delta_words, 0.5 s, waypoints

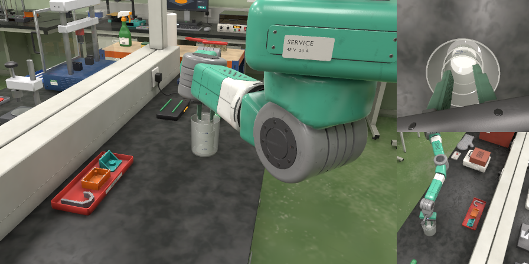R 34 511 1153, -1 99 13, 100 0 10, 31. Camera 642, 1 44 90, 100 -2 0

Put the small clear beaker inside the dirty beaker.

R left 1 down 51 tipaway 0 open 5
